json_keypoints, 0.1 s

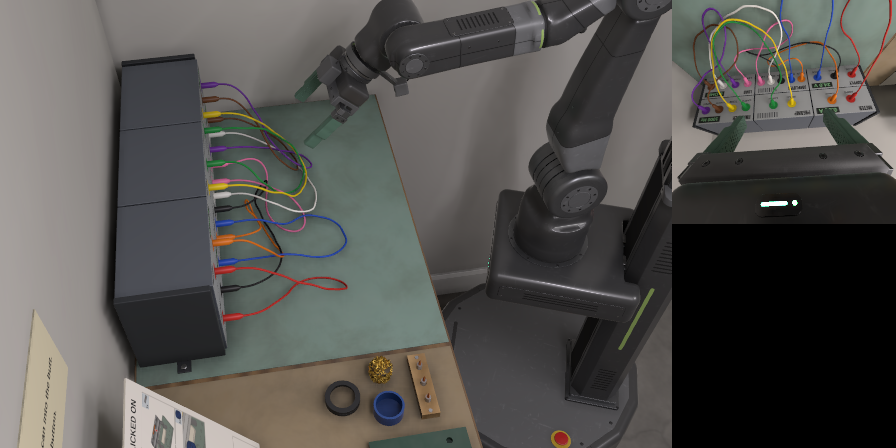R 536 138 262, 62 26 -74, -38 92 0, 110. Base. Camera 263 1071 1130, 15 -63 -77, -97 -22 -1
{"arm": {"points": [461.4, 107.8, 351.3, 560.4, 78.3, 262.1, 511.0, 198.5, 262.2]}, "base": [0.0, 0.0, 0.000]}

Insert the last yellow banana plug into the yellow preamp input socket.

{"done": true}
